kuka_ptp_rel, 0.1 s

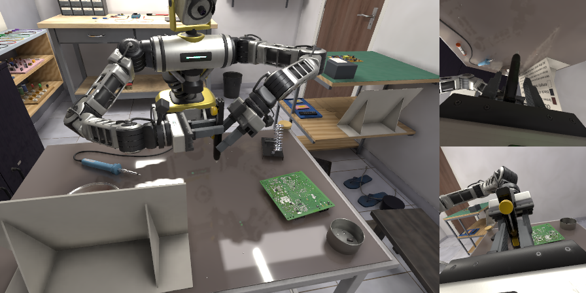R joints 54 38 -48 86 -40 57 -72, 500 -43 925, 1 100 0, 100 -1 0, 22. L joints 95 28 -92 83 -54 53 134, 501 -38 881, 0 -74 -67, 100 -1 0, 47. Torso joints 242. Base. Camera 1020 -217 1242, -78 27 -57, 31 95 3

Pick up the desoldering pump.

R: GRIP(0.1)
L: GRIP(7.0)
